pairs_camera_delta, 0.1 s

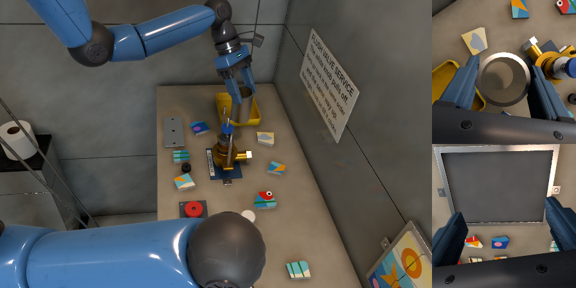R -3 265 482, -6 72 69, -29 -68 68, 94. L 78 -138 944, 34 86 39, -62 51 -59, 58. Base. Camera 722, 6 -72 -69

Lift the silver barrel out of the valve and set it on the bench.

R: position x=+0 y=+0 z=+0 | L: position x=-1 y=+31 z=+38 rotation rx=+0.2 ry=+0.0 rz=+0.0 grip=-11 | base forward=+0 left=+0 turn_left=+0.0
